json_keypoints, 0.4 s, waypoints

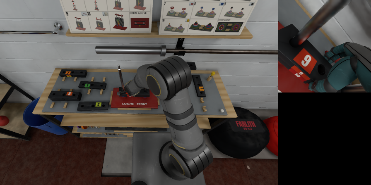R 460 190 106, 1 -5 -100, 100 -5 1, 49, tips 13 8 104, 18 69 105, 3 71 105. Base. Head 0 57. Camera 12 161 787, 54 0 -84, 0 -100 0
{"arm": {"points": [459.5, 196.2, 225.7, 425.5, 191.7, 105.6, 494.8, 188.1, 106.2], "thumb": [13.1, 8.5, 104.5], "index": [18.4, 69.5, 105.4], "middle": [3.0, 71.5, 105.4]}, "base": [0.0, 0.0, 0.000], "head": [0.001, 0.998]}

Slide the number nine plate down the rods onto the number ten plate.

{"arm": {"points": [459.7, 195.2, 226.8, 421.7, 191.5, 106.7, 498.2, 188.3, 107.1], "thumb": [12.6, 5.4, 104.5], "index": [18.4, 72.7, 105.4], "middle": [3.0, 75.9, 105.5]}, "base": [0.0, -0.4, 0.000]}
